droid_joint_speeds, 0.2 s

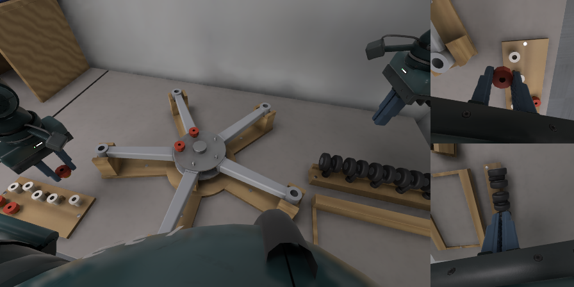R joints 102 44 -97 86 -80 93 -54, 516 -244 235, -2 1 -100, 100 9 -2, 3. L joints 91 106 -99 129 85 -84 96, 264 430 134, -1 0 -100, -95 30 1, 27. Torso joints 405. Base. Head 15 49. Camera 105 20 530, 63 17 -76, 26 -97 0

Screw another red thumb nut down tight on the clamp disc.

[0.00, 0.00, 0.00, 0.00, 0.00, 0.00, 0.00, 0.94, -0.07, -0.87, 0.06, 0.02, 0.02, 0.02, 1.01, 0.85, 0.000, 0.000, 0.000, 0.00, 0.00, 0.00]
